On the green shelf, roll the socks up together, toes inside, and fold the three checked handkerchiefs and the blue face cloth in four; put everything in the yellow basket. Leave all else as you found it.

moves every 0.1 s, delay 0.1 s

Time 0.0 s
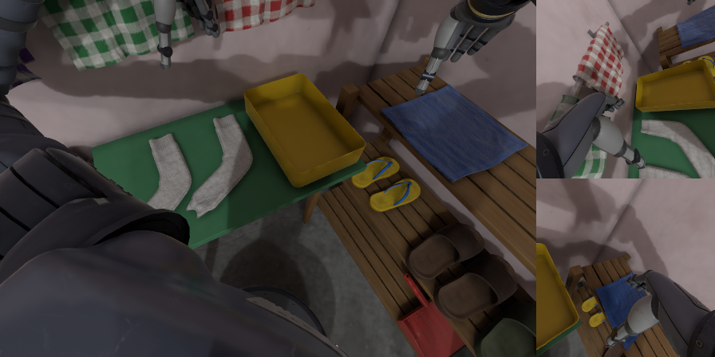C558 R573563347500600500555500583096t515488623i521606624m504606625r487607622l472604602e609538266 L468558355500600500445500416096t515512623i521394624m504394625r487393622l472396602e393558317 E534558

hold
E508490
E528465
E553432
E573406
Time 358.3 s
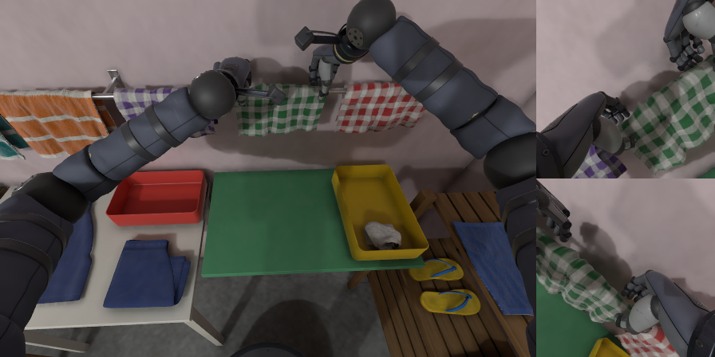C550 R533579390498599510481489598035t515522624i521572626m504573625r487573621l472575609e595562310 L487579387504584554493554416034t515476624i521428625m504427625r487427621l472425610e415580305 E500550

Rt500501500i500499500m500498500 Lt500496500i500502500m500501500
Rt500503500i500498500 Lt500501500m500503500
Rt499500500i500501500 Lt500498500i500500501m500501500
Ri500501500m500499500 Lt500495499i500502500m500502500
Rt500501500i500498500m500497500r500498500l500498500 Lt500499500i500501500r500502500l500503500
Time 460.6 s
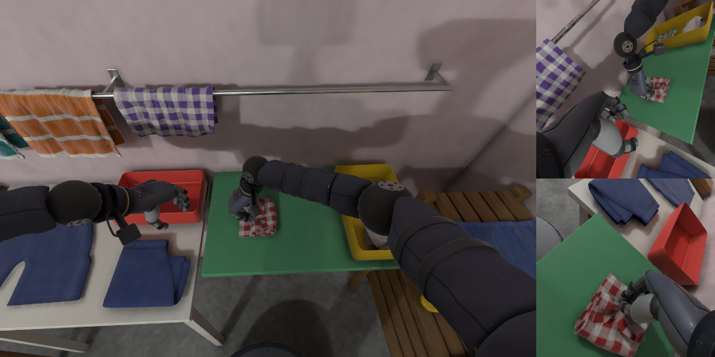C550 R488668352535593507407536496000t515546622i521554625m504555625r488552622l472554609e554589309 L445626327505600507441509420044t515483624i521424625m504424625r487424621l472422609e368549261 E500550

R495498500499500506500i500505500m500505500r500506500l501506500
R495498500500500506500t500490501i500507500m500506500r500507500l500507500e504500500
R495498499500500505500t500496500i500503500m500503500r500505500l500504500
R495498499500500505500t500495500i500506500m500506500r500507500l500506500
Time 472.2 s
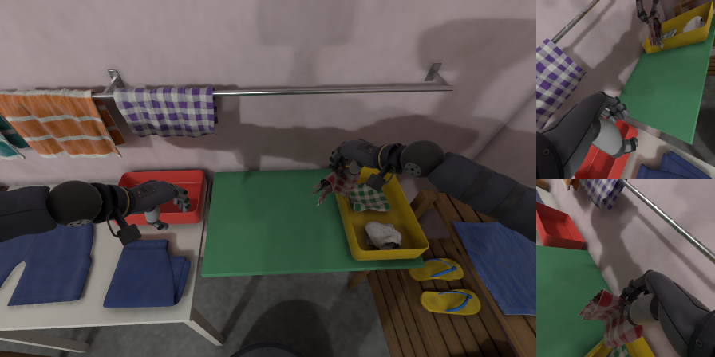C550 R552623362484596522442473577000t516544622i521559625m504557625r488554622l472555610e627578275 L445627327505600507441509420044t515483624i521424625m504424625r487424621l472422609e368550261 E500550

R531500509502515501500i499489497
R531500509502515501500
R531500509502515501500
R531501509502515501500t501512495m500495498r500499500l501499500
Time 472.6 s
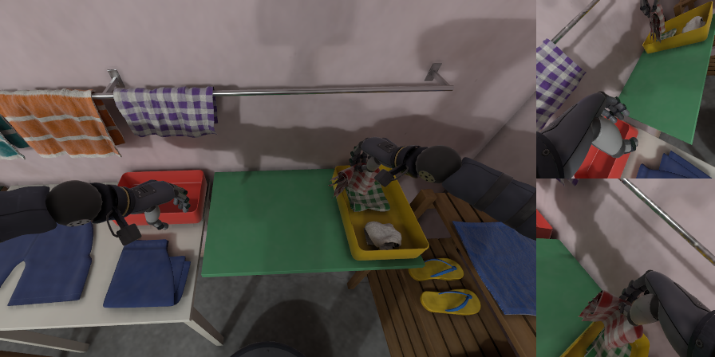C550 R566623366488595528462470587000t516543622i521558625m504557625r488554622l472555610e630578269 L445627327505600507441509420044t515483624i521424625m504424625r487424621l472422609e368549261 E500550

R528502510502515501500
R524504513503513501500i499489496
R519507516504509501500m501494498
R515509518505507500500
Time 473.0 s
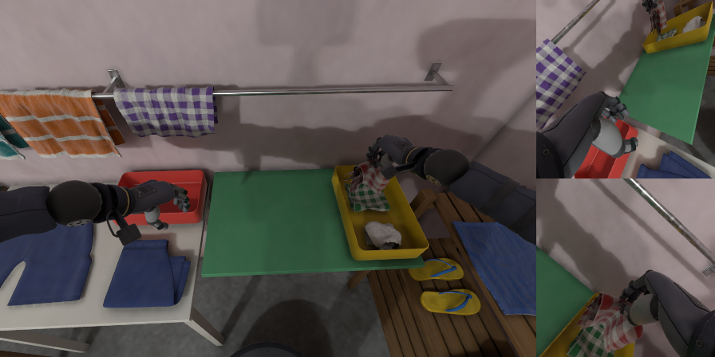C550 R577624372492594534482466592000t515543622i521558625m504557625r488553622l473554610e630580266 L445627327505600507441509420044t515483624i521424625m504424625r487424621l472422609e368549261 E500550

R513510520506506500500r500499500
R511511521506505500500t502513495
R510512521505505501500
R509510518505505501500l500499500
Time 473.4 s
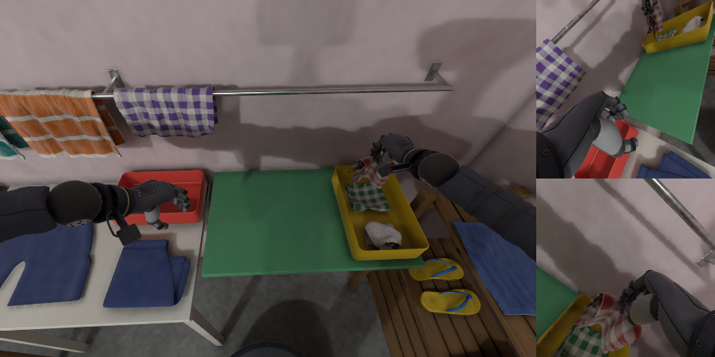C550 R583629381495591542490458590000t515543622i521558625m504557625r488552622l473554610e627586268 L445627327505600507441509420044t515483624i521424625m504424625r487424621l472422609e368550261 E500550

R507508513504504500500
R504505508
R501502504501501500500
hold
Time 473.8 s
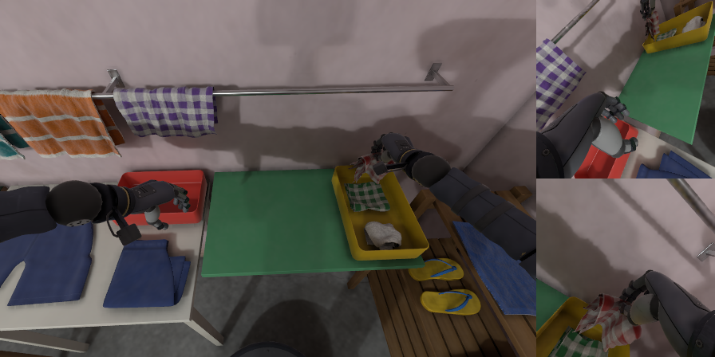C550 R586632387496589546494454589000t515543622i521558625m504557625r488552622l473553610e623591270 L445627327505600507441509420044t515483624i521424625m504424625r487424621l472422609e368550261 E500550

hold
hold
hold
hold
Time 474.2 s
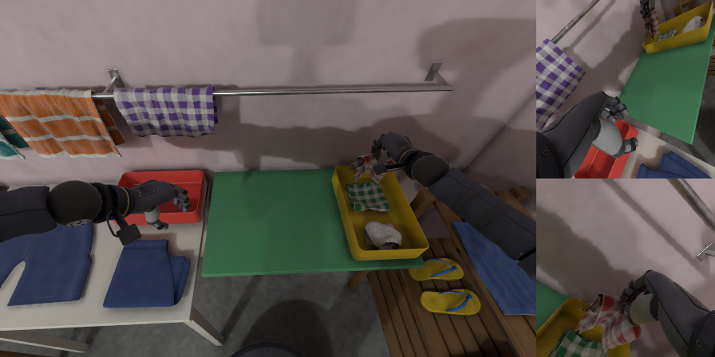C550 R586632387497589546495454589000t515543622i521558625m504557625r488552622l473553610e622592270 L445627327505600507441509420044t515483624i521424625m504424625r487424621l472422609e368550261 E500550

hold
hold
hold
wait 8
R500500503501500500500
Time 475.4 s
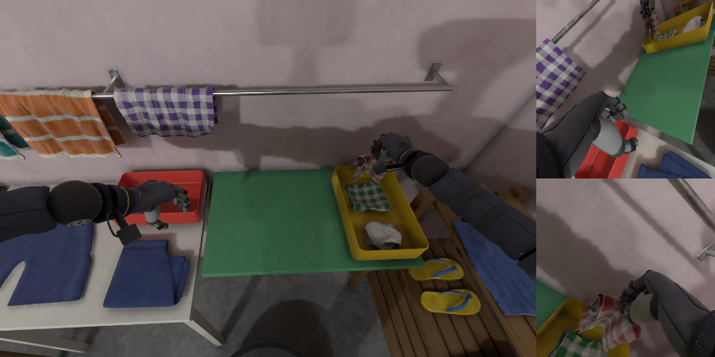C550 R586632387496589546495454589000t515543622i521558625m504557625r488552622l473553610e622592270 L445627327505600507441509420044t515483624i521424625m504424625r487424621l472422609e368550261 E500550

R500502507503500500500
R499503511504500500500
R499505513505501500500
R499506512506501500500
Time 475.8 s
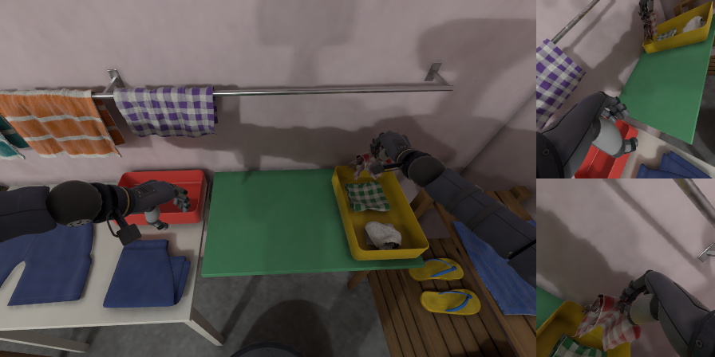C550 R585632391497587550495450586000t515543622i521558625m504557625r488552622l473553610e620594271 L445627327505600507441509420044t515483624i521424625m504424625r487424621l472422609e368550261 E500550

R500509509505500500500
R500510504504500500500
R500513499503500500500
R501514495503500500500
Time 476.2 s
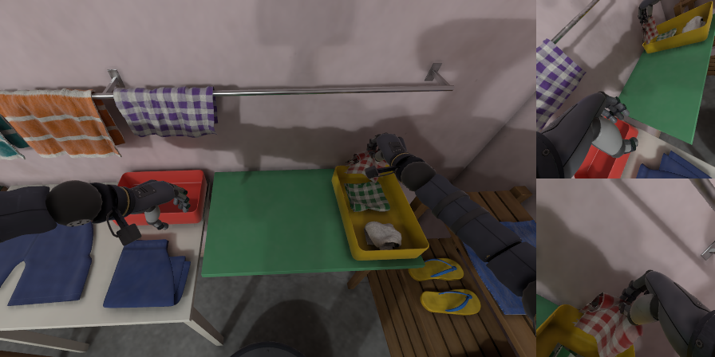C550 R585637394497583556495444583000t515543622i521558625m504557625r488552622l473553610e615600272 L445627327505600507441509420044t515483624i521424625m504424625r487424621l472422609e368549261 E500550

R501515493
R500514491
R500513490e498507490
R501513489e498507490
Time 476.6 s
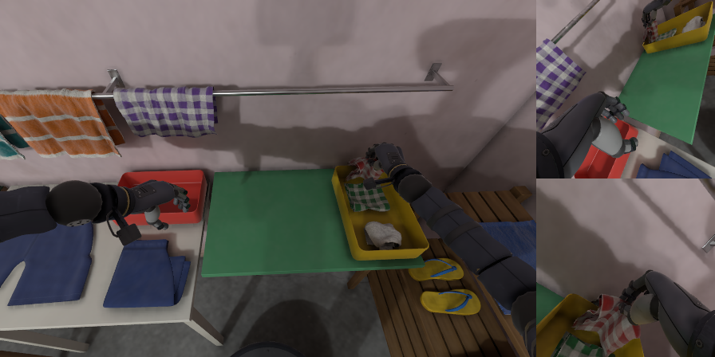C550 R586643391497582557495442582000t515543622i521558625m504557625r488552622l473553610e612605268 L445627327505600507441509420044t515483624i521424625m504424625r487424621l472422609e368549261 E500550

R500514489e497508489
R500513489e497509489
R500512488e497508489
R501512488
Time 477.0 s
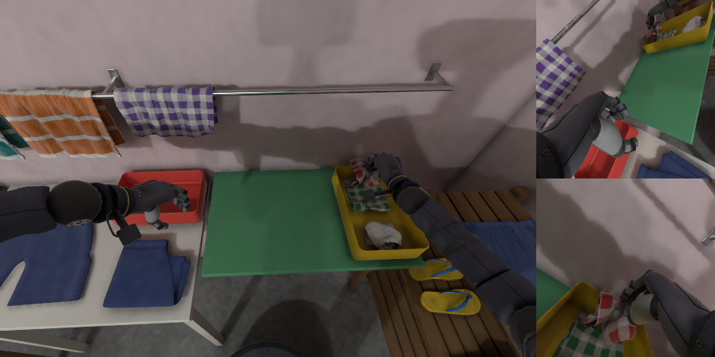C550 R586649386497582557495442582000t515543622i521558625m504557625r488552622l473553610e611608263 L445627327505600507441509420044t515483624i521424625m504424625r487424621l472422609e368549261 E500550

R501512488498500499500
R501511488497500500500
R501511488497500500500
R501511487497500500500
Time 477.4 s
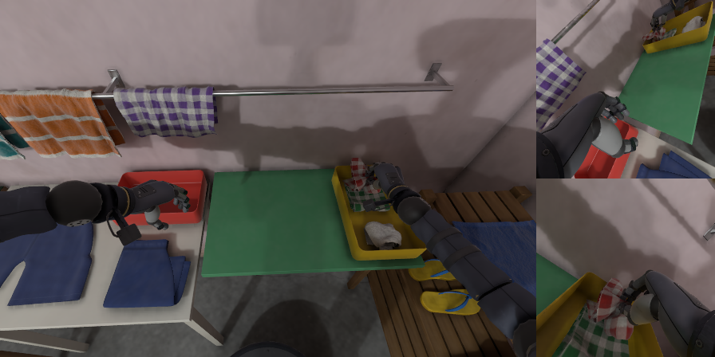C550 R586654380497583555495445583000t515543622i521558625m504557625r488552622l473553610e611610259 L445627327505600507441509420044t515483624i521424625m504424625r487424621l472422609e368550261 E500550

R501510487497500500500
R501510487497500500500
R500510487497500500500
R500510486496500499500
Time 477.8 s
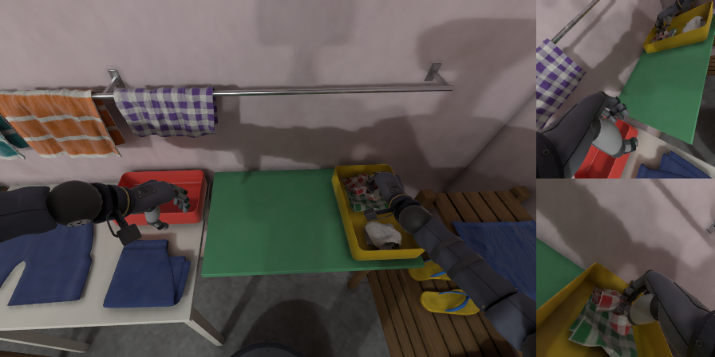C550 R587659374497586551495449586000t515543622i521558625m504557625r488552622l473553610e612610255 L445627327505600507441509420044t515483624i521424625m504424625r487424621l472422609e368550261 E500550

R501509486496500499500
R501508486495500500500
R500508486495500500500
R501506489496500500500
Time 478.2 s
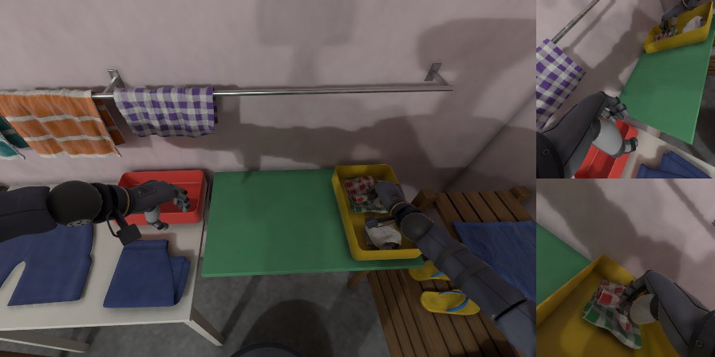C550 R587663368498589545494455589000t515543622i521558625m504557625r488552622l473553610e615609252 L445627327505600507441509420044t515483624i521424625m504424625r487424621l472422609e368550261 E500550

R500505492
R500502496499500500500
hold
hold
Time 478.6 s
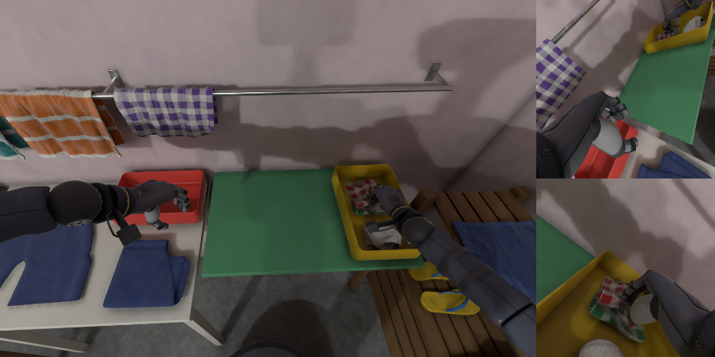C550 R587665365498590543494457590000t515543622i521558625m504557625r488552622l473553610e616608251 L445627327505600507441509420044t515483624i521424625m504424625r487424621l472422609e368550261 E500550

hold
R501500500498500500500t502511496i500490497
R500500500497500500500t501509497i500491497m500495498
R500500500495500500500t501505498i500493497m500496498r500502500l500502500
R500500499493500500500t500497500i499499499m500501499r500506500l500505500
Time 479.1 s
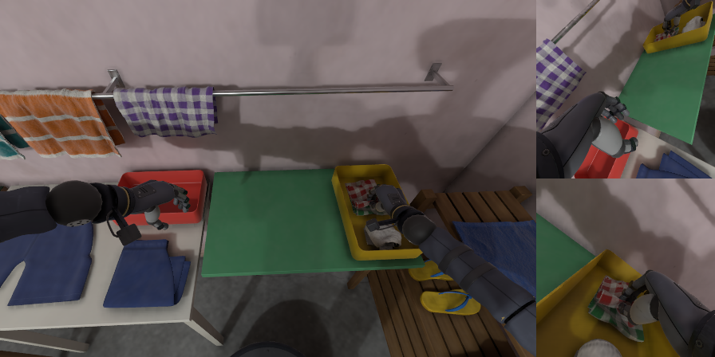C550 R587665365498591540494460591000t515543622i521558626m504557625r488552622l473553610e618606252 L445627327505600507441509420044t515483624i521424625m504424625r487424621l472422609e368550261 E500550

R500500499493500499500t500490502i500504500m500504500r500510500l499510500
R499500499493500499500t500490502
R500500499492500500500t500489502i500507501m500507501r500508500l501507500
R500500498493500500500t500494500i500504500m500504500r500504500l500504500
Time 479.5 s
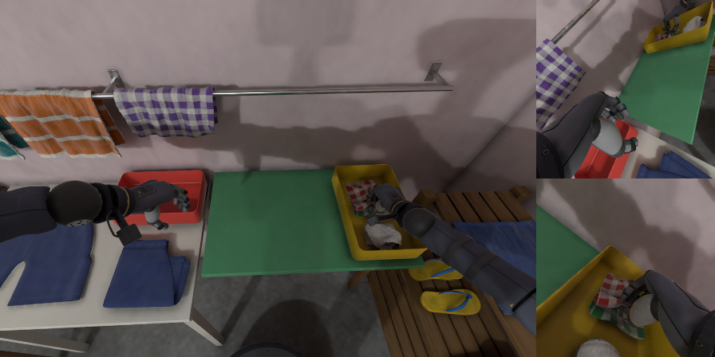C550 R587665364499595531494469595010t515535624i521560625m504560625r488560622l472562610e621601257 L445627327505600507441509420044t515483624i521424625m504424625r487424621l472422609e368550261 E500550

R501500498494500500500t500494500i500506500m500506500r500506500l500506500
R500499498494500500500t500498500i500502500m500502500r500502500l500503500
R500499498495500500500t500494500i500506500m500505500r500506500l500506500e504491507
R500499497496500500500t500496500i500503500m500503500r500503500l500504500e504492506
